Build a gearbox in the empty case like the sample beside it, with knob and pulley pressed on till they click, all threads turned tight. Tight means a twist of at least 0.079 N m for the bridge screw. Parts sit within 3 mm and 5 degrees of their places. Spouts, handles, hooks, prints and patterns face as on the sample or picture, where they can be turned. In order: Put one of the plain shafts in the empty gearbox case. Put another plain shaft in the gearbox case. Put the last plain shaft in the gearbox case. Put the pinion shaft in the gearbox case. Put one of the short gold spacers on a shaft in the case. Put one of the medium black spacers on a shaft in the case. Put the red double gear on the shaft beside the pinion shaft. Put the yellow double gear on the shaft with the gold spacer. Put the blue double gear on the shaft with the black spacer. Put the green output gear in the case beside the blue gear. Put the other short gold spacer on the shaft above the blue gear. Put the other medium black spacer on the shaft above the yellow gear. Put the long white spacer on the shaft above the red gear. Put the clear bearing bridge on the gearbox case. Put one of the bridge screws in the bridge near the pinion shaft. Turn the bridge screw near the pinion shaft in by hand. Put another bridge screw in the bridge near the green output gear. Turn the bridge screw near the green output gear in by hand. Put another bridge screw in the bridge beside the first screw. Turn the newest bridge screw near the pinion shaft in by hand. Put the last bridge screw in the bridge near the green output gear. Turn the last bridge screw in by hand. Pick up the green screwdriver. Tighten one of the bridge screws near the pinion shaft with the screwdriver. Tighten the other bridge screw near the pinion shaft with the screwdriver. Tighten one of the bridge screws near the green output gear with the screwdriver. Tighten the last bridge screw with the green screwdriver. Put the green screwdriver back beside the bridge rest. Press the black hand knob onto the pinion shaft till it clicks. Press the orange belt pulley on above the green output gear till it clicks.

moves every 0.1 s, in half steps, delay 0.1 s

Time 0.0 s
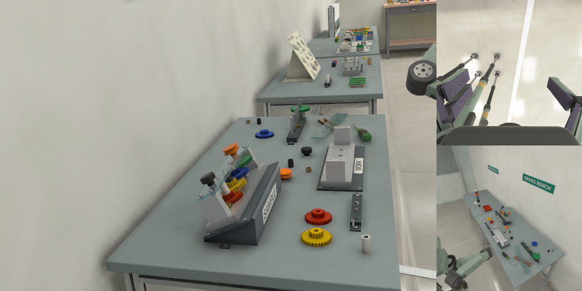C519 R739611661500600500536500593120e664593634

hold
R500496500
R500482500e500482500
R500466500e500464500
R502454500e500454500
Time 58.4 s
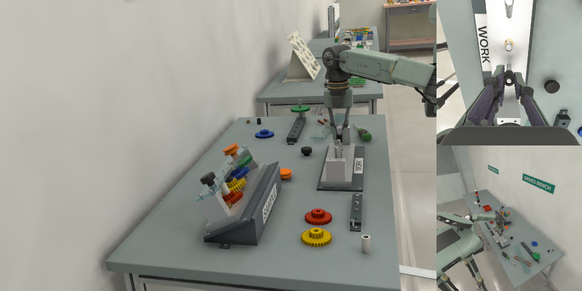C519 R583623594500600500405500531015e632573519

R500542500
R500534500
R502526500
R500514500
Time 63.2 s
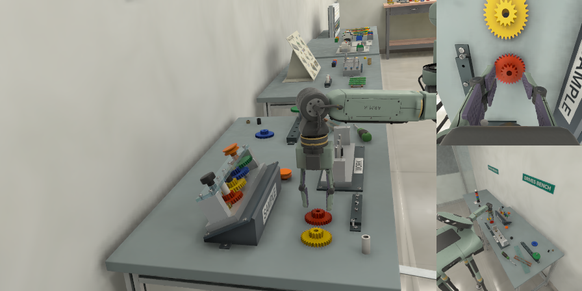C519 R547633504500600500405500531046e635585514

R500530500500506500500
R502526500500506500500
R502516500
hold
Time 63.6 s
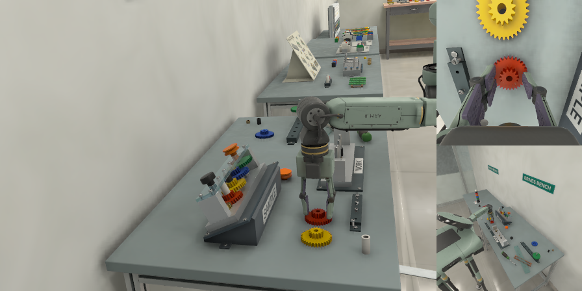C519 R547639504500600500406500534046e636587513

hold
R500500500500500500479
hold
hold
hold
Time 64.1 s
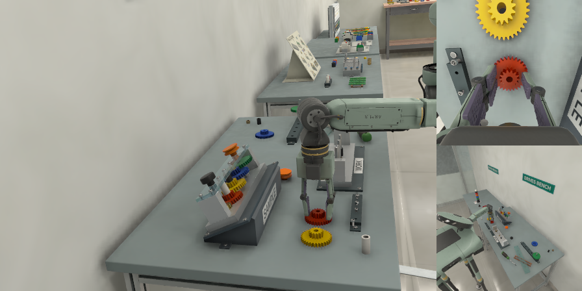C519 R547639504500600500406500535039e636588513

hold
hold
hold
R500500500500500500490
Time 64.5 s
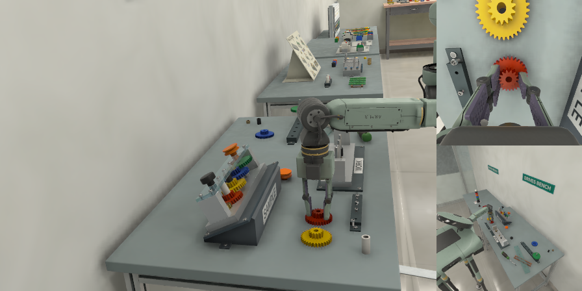C519 R547639504500600500406500535031e636588513

hold
hold
hold
hold
R500480500
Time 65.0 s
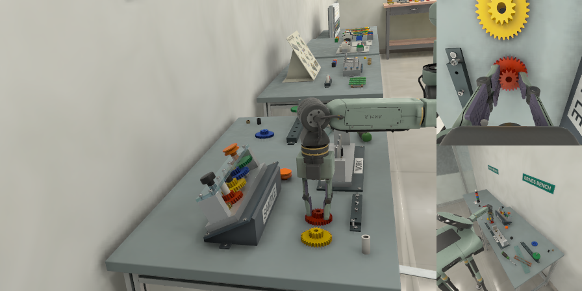C519 R547639504500600500406500535031e636588513

R502458502
R504438513
R509424522
R512418528500498500500
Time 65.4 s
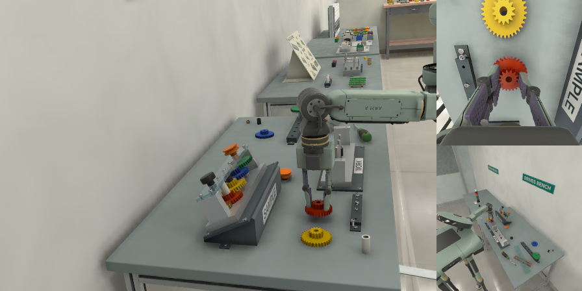C519 R547631505500600500406500535031e636584514

R515420535
R521434546
R527448561
R534462578500498500500
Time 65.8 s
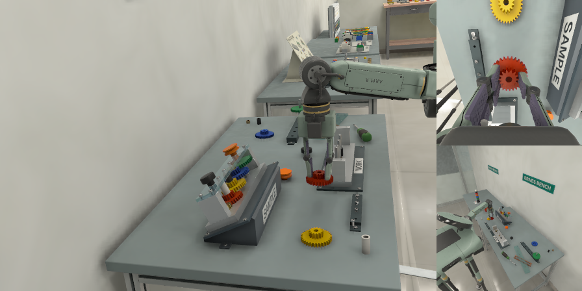C519 R551614513500600500406500534031e638575515

R540472591
R541482598502498498500
R541492598
R543498600502498498500
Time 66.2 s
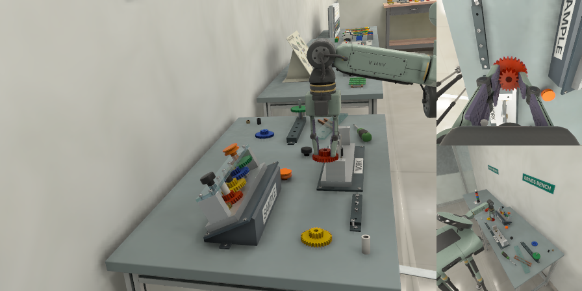C519 R559608531500600499405500532031e645570515

R545500600
R544500602
R542502602502498500500
R540506593e488508500
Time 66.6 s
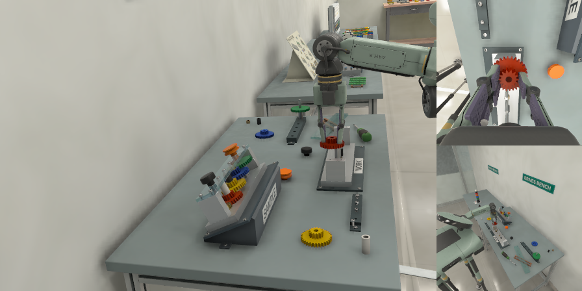C519 R568607553500600499405500532031e648567516

R535512583e480516497
R522524552
R509532522
R501524504
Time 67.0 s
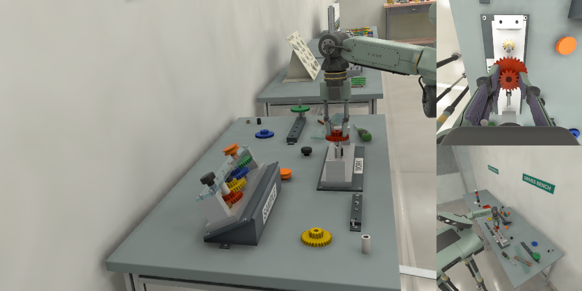C519 R576610570500600499405500531031e645568516

hold
hold
hold
R498506500500492500500
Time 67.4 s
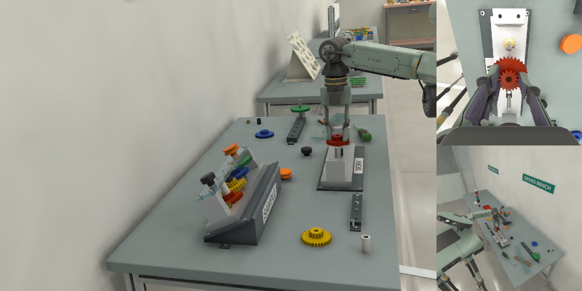C519 R576613570500600500405500531031e645570515

R498514500500484500500
R500518500
R500522500
R500532500
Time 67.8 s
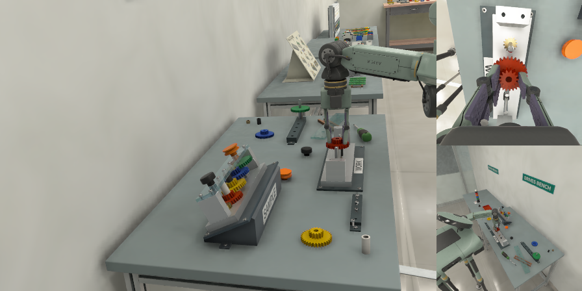C519 R576616570500600500403500524031e646570515

R500542500
R500548500
R500548500
R502540500
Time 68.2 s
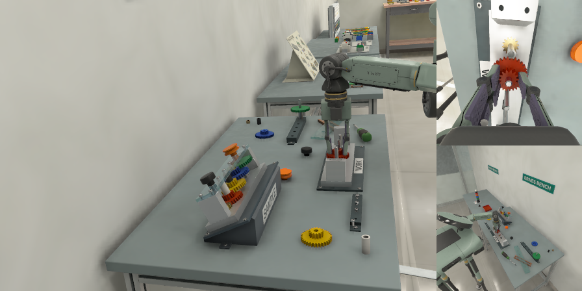C519 R576626570500600500403500524031e645574514

R500532500
R500524500
R500518502
hold
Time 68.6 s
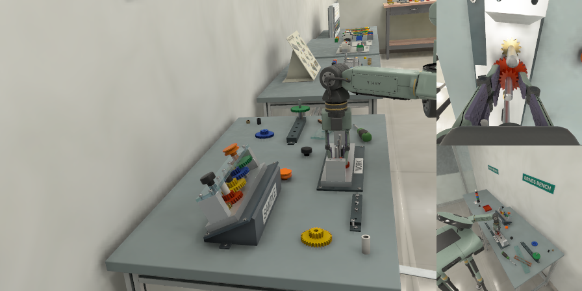C519 R576632570500600500403500524031e645577513

R500502500
hold
hold
R500500500500500500513
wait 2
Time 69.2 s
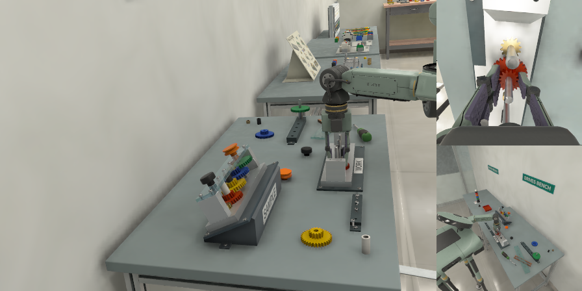C519 R576633571500600500403500524032e645578513

hold
hold
hold
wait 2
R500482500500500500503
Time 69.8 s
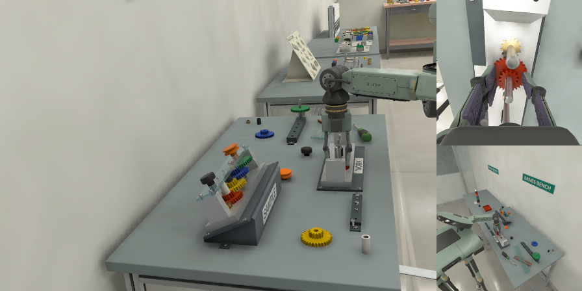C519 R576633571500600500403500524044e645578513

R500460500500500500503
R500436500
R498424498
R496422487
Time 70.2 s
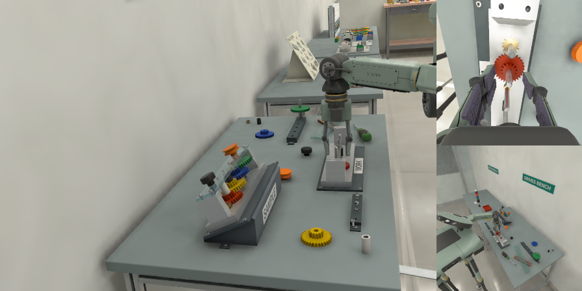C519 R576623570500600500403500524047e645574514

R488430472
R477456442
R467484416500502498500
R463498403
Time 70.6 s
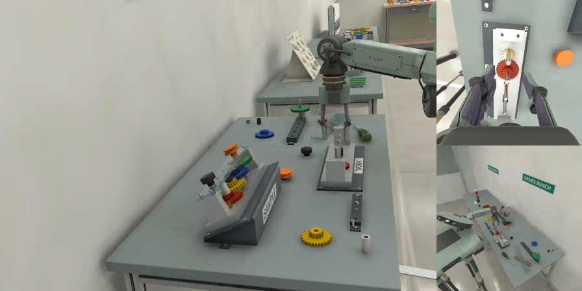C519 R572610561500600500403500524047e646570515

R463500403498502500500e503510496
R461500403498504502500e500508498
R459502400
R460502398
